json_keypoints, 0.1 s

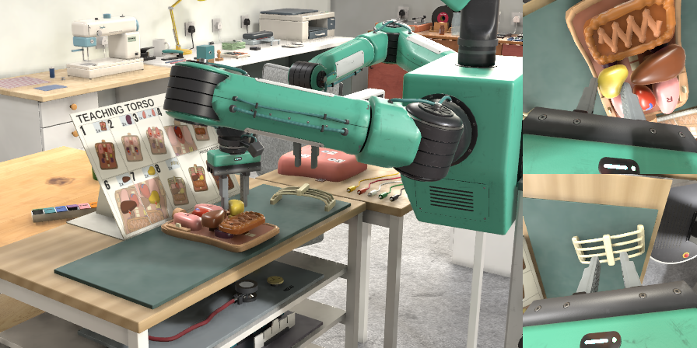R 473 -123 894, 0 -1 -100, -99 -12 0, 30. L 543 104 849, 0 1 -100, 62 78 1, 34. Camera -296 1529 1411, 46 -84 -29, -88 -47 0
{"right": {"points": [472.7, -122.2, 1014.1, 498.0, -120.0, 894.2, 448.2, -126.0, 894.0]}, "left": {"points": [542.9, 103.6, 968.7, 559.9, 125.7, 848.9, 526.0, 83.1, 848.6]}}

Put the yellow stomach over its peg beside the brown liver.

{"right": {"points": [472.9, -122.4, 1014.0, 498.1, -120.2, 894.1, 448.3, -126.1, 894.0]}, "left": {"points": [543.4, 104.1, 961.7, 556.8, 122.1, 841.7, 529.2, 87.2, 841.6]}}
